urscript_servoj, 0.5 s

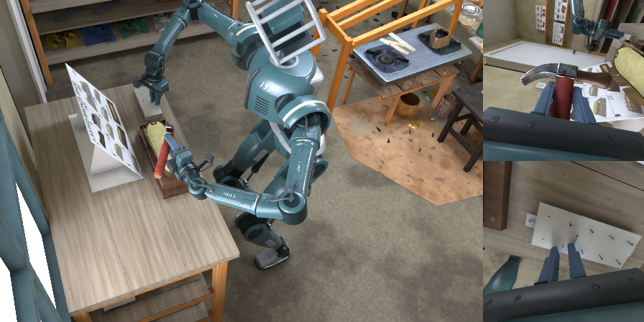R joints 99 71 -114 112 -95 72 12, 407 -339 47, 4 0 -100, 51 -86 2, 16. L joints 78 58 -91 104 15 38 152, 479 79 258, 17 -98 11, 7 -10 -99, 31. Torso joints 352. Base. Camera 763 1140 1476, -30 -57 -77, -91 40 7
servoj([1.7246, 1.2309, -1.9925, 1.9609, -1.6582, 1.2648, 0.2035]) # right
rq_move(217) # right
servoj([1.3551, 1.0178, -1.5881, 1.8073, 0.2548, 0.6567, 2.6541]) # left
rq_move(184) # left
set_torso([0.352])
set_base([0.000, 0.000, 0.0000])

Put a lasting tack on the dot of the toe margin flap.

servoj([1.7099, 1.2365, -1.9968, 1.9630, -1.6749, 1.2406, 0.2053]) # right
servoj([1.3476, 1.0209, -1.5946, 1.8029, 0.2267, 0.6556, 2.6623]) # left
rq_move(254) # left
set_base([0.000, 0.000, 0.0001])
